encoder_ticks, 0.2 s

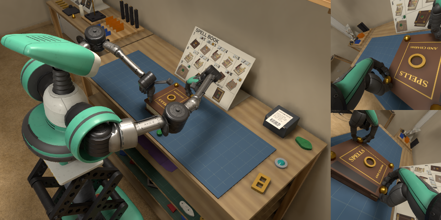R joints 87 17 -75 41 109 -76 -72, 631 -71 89, 2 1 -100, 0 100 1, 23, tips 15 25 124, 24 64 125, 7 64 125, -10 40 66, -21 39 59. L joints 106 18 -106 105 73 -105 139, 454 49 91, -2 2 -100, -58 -82 0, 22, tips 15 -27 125, 24 -64 125, 6 -64 125, -10 -40 66, -21 -39 59. Torso joints 258. Base. Camera -193 -859 1081, 46 56 -70, 77 -63 0
3034,2237,1197,2511,3291,1183,1233,23,15,25,124,24,64,125,7,64,125,-10,40,66,-21,39,59,3257,2249,840,3237,2879,859,3631,22,15,-27,125,24,-64,125,6,-64,125,-10,-40,66,-21,-39,59,258,0,0,2048

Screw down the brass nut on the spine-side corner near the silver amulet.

3022,2308,1181,2651,3247,1277,1415,6,16,36,122,23,63,124,6,61,123,-10,40,63,-21,39,57,3275,2283,823,3293,2831,915,3537,6,16,-35,122,23,-62,124,6,-62,124,-10,-40,64,-21,-39,57,258,0,0,2048
